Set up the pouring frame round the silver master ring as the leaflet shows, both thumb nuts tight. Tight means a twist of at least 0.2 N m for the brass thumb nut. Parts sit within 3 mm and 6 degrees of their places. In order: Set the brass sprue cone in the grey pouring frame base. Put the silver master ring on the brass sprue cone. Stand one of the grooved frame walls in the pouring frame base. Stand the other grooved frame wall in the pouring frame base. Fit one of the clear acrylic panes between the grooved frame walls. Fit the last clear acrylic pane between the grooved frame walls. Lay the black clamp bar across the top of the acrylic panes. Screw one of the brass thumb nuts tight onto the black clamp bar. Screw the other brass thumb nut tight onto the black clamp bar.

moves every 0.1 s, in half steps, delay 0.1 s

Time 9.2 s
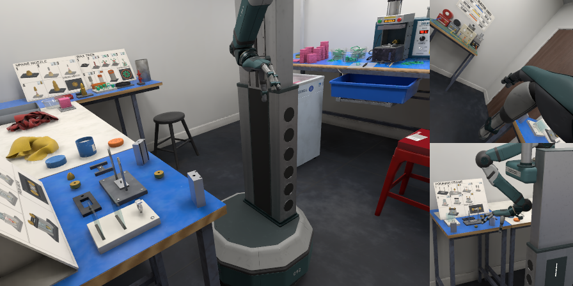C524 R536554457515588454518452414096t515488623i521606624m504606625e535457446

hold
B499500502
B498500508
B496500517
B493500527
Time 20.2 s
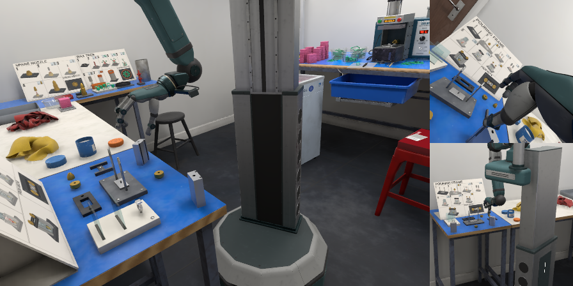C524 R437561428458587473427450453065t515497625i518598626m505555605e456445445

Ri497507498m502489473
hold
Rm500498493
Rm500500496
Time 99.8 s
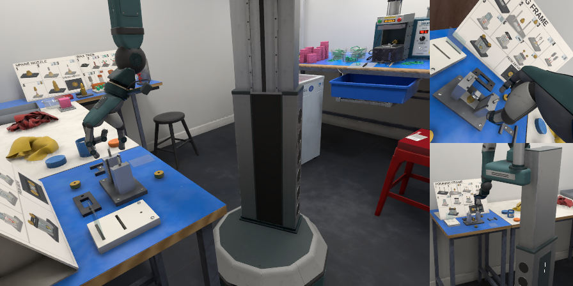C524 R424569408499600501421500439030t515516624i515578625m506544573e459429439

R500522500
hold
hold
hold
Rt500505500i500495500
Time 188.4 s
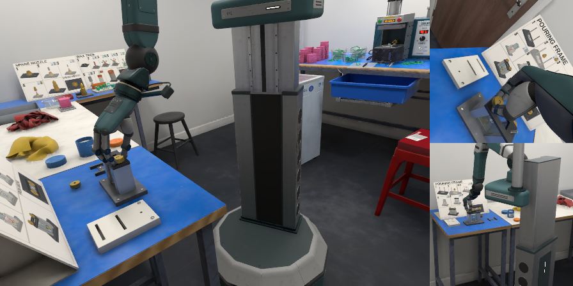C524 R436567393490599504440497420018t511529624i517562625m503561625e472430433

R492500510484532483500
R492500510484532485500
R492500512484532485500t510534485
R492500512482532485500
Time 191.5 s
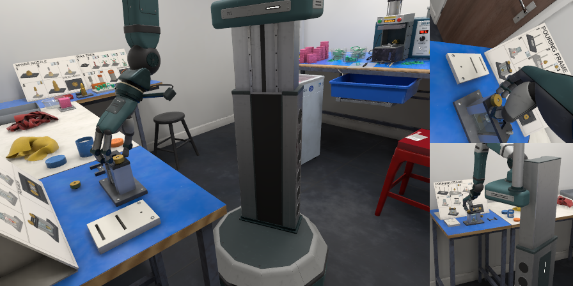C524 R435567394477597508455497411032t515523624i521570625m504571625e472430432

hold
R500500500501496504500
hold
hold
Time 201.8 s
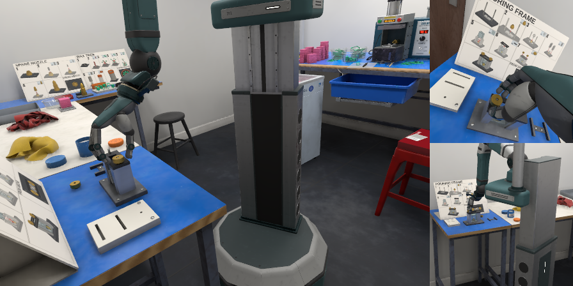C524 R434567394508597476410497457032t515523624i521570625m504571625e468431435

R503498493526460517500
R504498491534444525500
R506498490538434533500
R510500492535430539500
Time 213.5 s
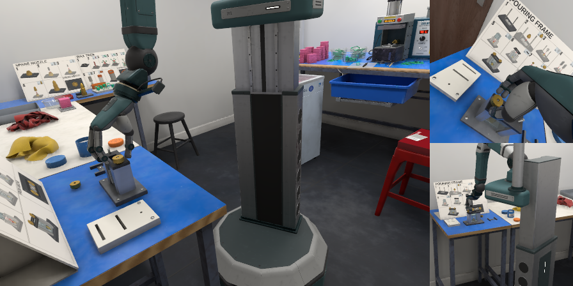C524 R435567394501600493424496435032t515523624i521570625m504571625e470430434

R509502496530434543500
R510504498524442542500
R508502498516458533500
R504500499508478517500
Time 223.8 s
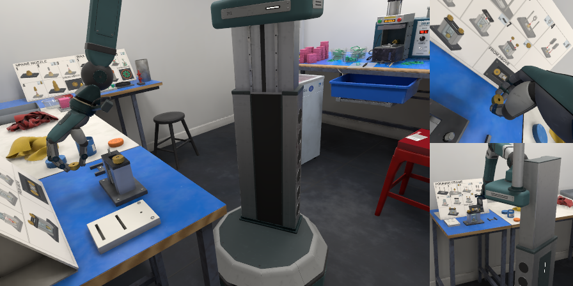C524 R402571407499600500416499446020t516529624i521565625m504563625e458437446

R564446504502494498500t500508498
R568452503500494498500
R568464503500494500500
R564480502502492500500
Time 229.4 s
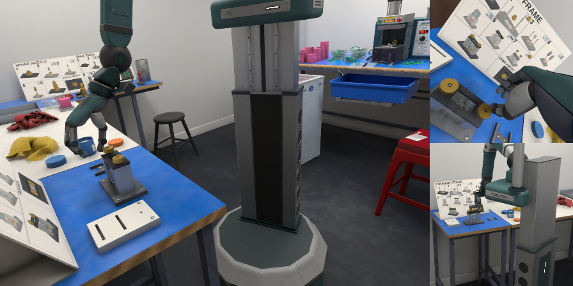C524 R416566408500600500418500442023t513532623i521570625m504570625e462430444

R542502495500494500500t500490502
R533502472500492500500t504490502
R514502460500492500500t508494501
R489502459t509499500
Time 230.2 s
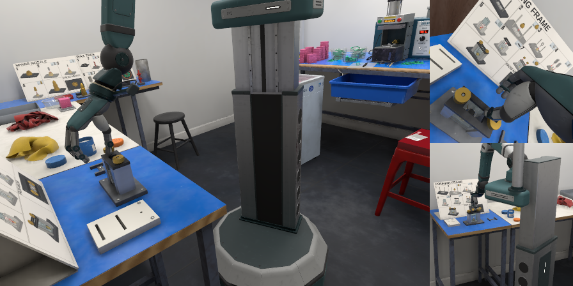C524 R417566400500600500421500439037t523518625i521570625m504570625e464431441

R488500539500508500500t493505499
R511500541t492500500
R530502532t493496501
R541502511500496502500t495492501
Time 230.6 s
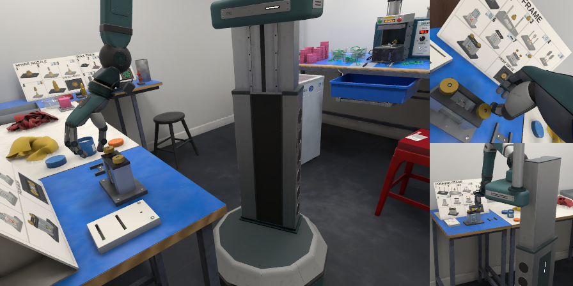C524 R416566408500600500418500442023t513532622i521570625m504570625e462430444

R542504497500494500500t499490502
R529504492t503489502
R513502495500498500500t507494502
R502500498t506497501
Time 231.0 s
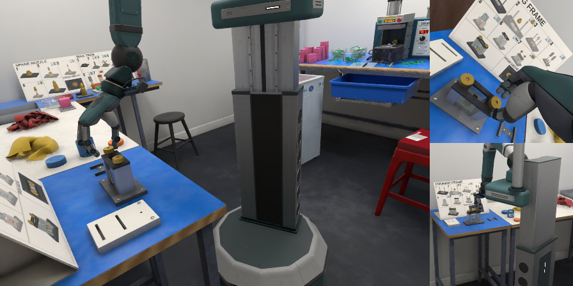C524 R422566407500600500420500440035t512520625i521570625m504570625e463429443

Rt505500500
R501500496t502503500
R504500481500496500500t500504499
R501500467500494500500
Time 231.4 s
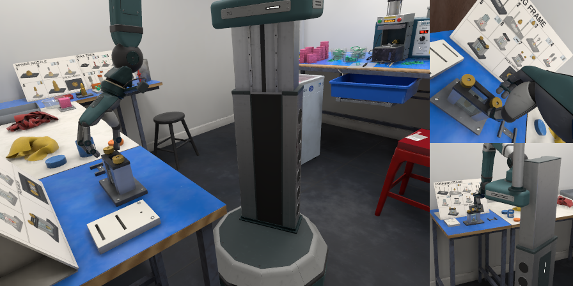C524 R422566407500600500420500440035t516520625i521570625m504570625e463429442

R486498462t500504499
R471498470t500506499
R458498487500502500500t499508499
R459500509500506500500t497507499
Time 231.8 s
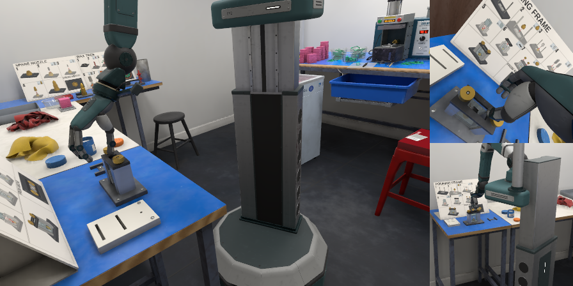C524 R419566400500600500422500438035t519520625i521570625m504570625e464431440

R471500529500508500500t494505499
R490500539500508500500t496500500
R512500536t498498501
R529500529t499496501
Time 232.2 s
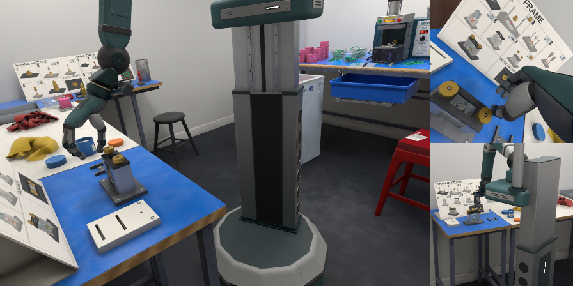C524 R415566407500600500418500442026t513529623i521570625m504570625e462431444

R539502512500496500500t501494501
R542502495500494500500t503492502
R529502473500492500500t505493502
R512500461500492500500t508497501
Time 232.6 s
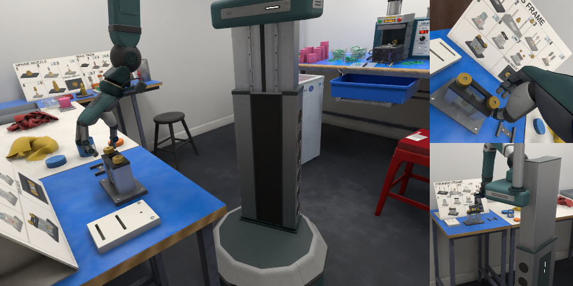C524 R422566408500600500420500440034t510521625i521570625m504570625e463429443

R487500460t506501500
R470500468t504504499
R460500486500504500500t500506499
R460498507500506500500t497507499
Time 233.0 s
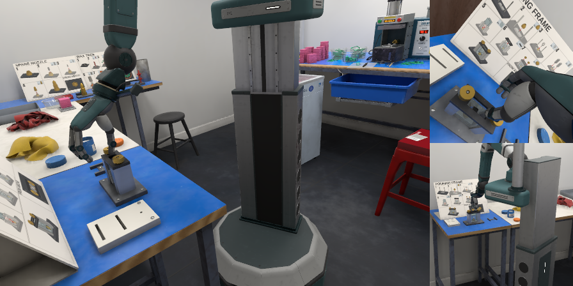C524 R419567400500600500422500438037t520518625i521570625m504570625e464431440

R473500526500508500500t495505499
R490500539500506500500t493502500
R513502540500504502500t494499500
R530502532t494495501
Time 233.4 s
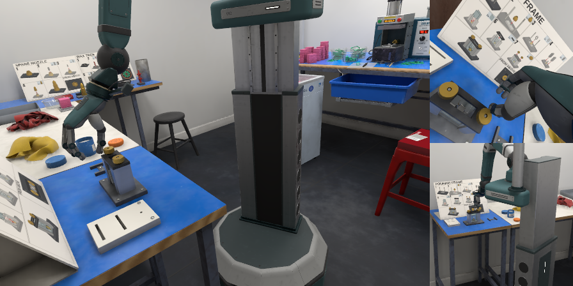C524 R414566406500600500419500442026t517529623i521570625m504570625e462431443

R539502512500498500500t497493501
R542502495500494500500t500491501
R529502492t504492501
Rt507495501
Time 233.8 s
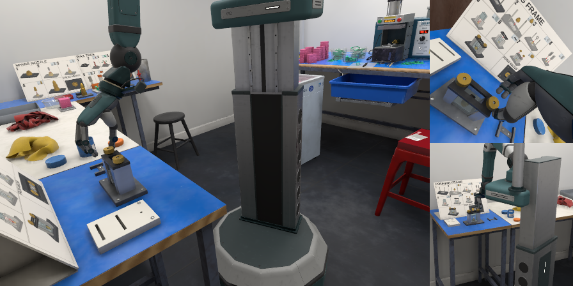C524 R422567408499600500420499440033t509522624i521570625m504570625e463430443

R502500498t506498501
Rt504500501
R501500496t501503500
R502500481500496500500t499504500
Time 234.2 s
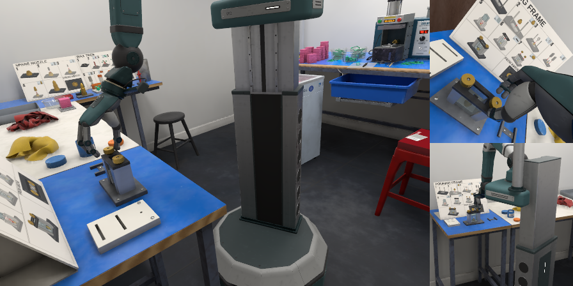C524 R422567407499600500420499440036t516519625i521570625m504570625e463429443

R501500467500494500500
R486498464t500504499
R471498470t501507499
R458498487500502500500t499509498
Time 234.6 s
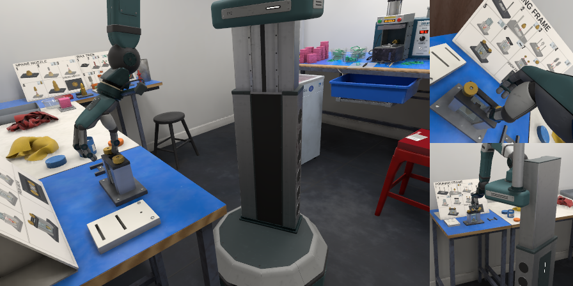C524 R421567402500600500422500438039t517517625i521570625m504570625e464431441

R456500506500506500500t496510498
R471500527500508500500
R490500537500506500500t496503500
R512500538500504500500t499498501
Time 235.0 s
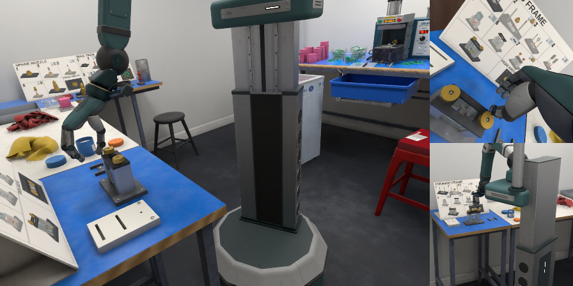C524 R414566405500600500419500441027t514528623i521570625m504570625e462432443

R529500530
R537500512500498500500t501494501
R541502493500494500500t503492501
R531502473500492500500t505493501
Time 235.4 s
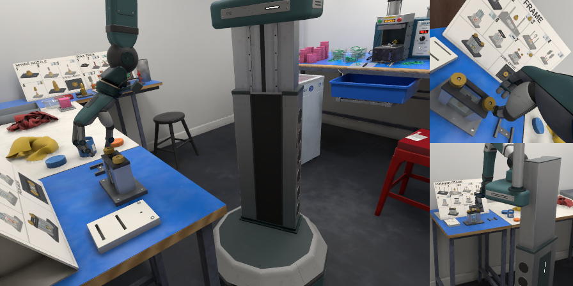C524 R421566408500600500419500441032t509523624i521570625m504570625e463430443

R512500461500492500500t508497501
R487500460t506501500
R470500468t504504500
R460498486500502500500t501506500
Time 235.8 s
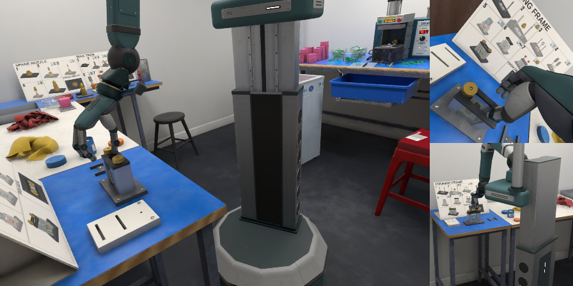C524 R421567402500600500422500438038t519517625i521570625m504570625e464431441

R460498507500506500500t498507500
R473500526500508500500t495506499
R488500539500506500500t493503499
R511502541500504500500t493499500
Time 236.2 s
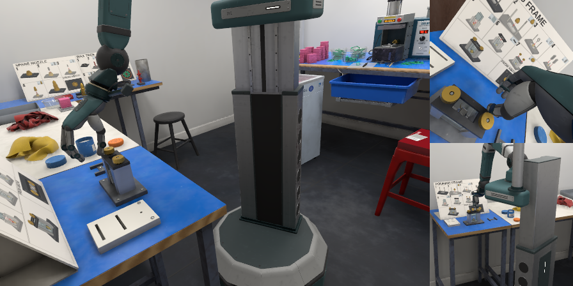C524 R414566405500600500419500442026t519529624i521570625m504570625e462432443

R529502530t494496501
R541502511500496500500t496493501
R545502498502492502500t499490502
R538502496507484505500t503488502
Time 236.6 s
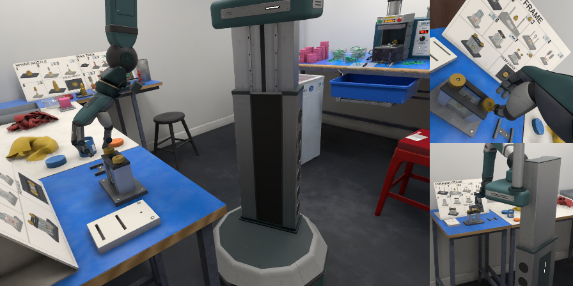C524 R419566408499600500419499441023t508533622i521570625m504570625e462430444

R529502500512476510500t508488502
R514500499516466517500t508495501
R508502498521458522500t503501500
R506502499522456524500t501503500
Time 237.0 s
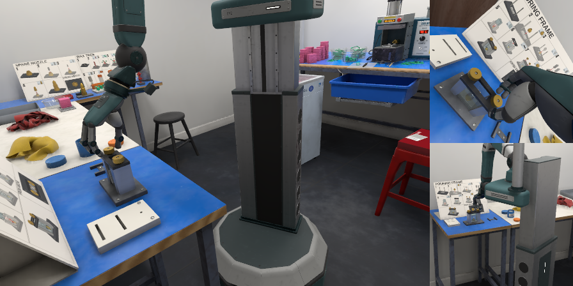C524 R424567408490599508432499426036t515519625i521570625m504570625e464429442

R508500498520458526500t500504500
R508500498513466524500
R504502499510476518500
R502502500504488509500
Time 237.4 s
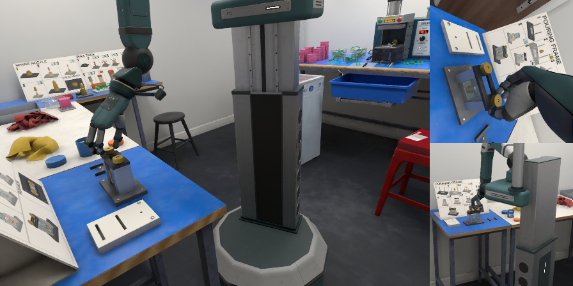C524 R424567408470594515455500411032t515523625i521570625m504570625e465430440

R502500500501496504500
R500500500
hold
Rt500506500i500496500m500494500
hold
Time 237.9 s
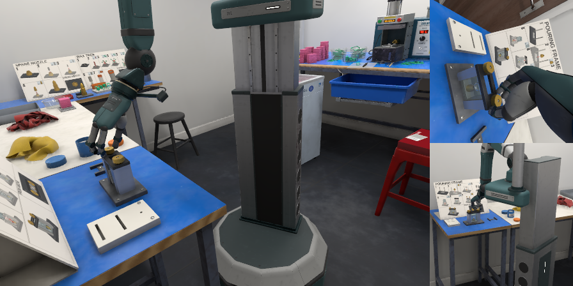C524 R424567408466593515458499409031t515524625i521570625m504570625e465430440

Rt500506500i500495500m500494500
Rt500501500i500495500m500494500
Ri500495500m500494500
Rt500500499i500501500m500494499
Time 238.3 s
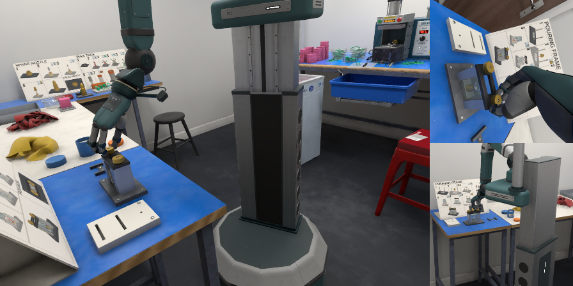C524 R424567408466593515458499409021t515528625i521565625m504563626e465430440

Rt501516496i500493498m501496498
Rt503530489i499485494m501493496
R500500500500502498500t503531489i499483494m501492496
R498500498494512493500t502527491i499485495
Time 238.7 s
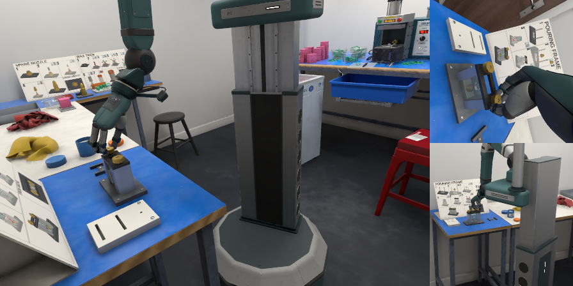C524 R424567408467593515458499409017t515530624i521563625m504561626e465430440

R496500499487522487500t502526490i499485495
R496498501486528483500t504530488i499483494m500490495
R494498501486530481500t505533486i499481493m500489495
R494500501486530481500t507536484i499479492m501487494
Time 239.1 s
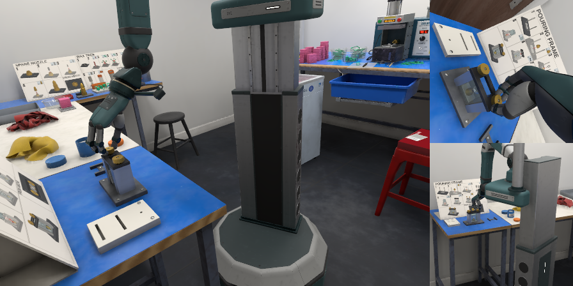C524 R424567408480597511442497418017t513530624i522562625m503561625e465430441

R494498501484530483500
R495498503484532483500
R495500503484532483500t510536484
R495500503482530485500
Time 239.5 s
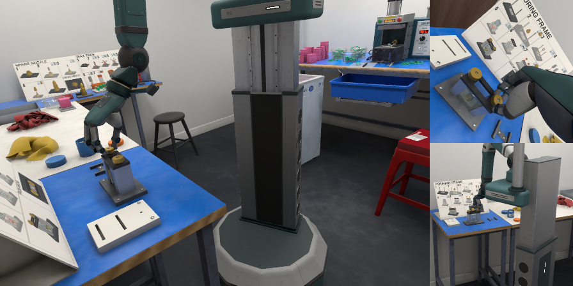C524 R424567408492600504427497431015t510531624i524561625m504561625e464429442

R497500503483530487500
R497500503481530488500t513535484i496480491
R497500503481530488500
R497500503479530490500
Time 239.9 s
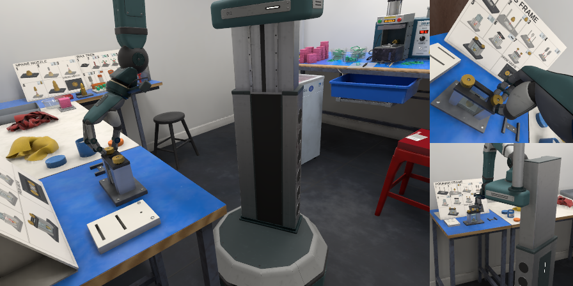C524 R424567409501600492414497449015t509532624i524562625m504561625e463430443

R497500503479530490500t515535484
R498500502477530491500
R498500502478528493500t517535484i495479491
R498500500485518495500
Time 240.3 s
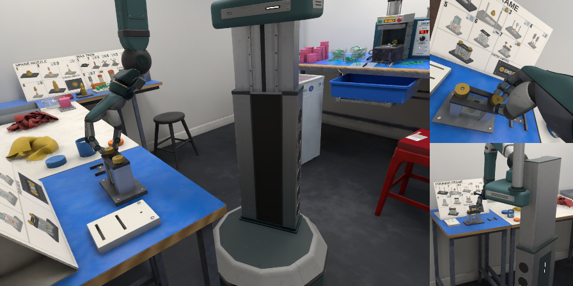C524 R424567409505597475405497470015t510532624i523562625m504560625e462431444

hold
hold
R500500498500500500500t515536483i502478491m500490496
hold
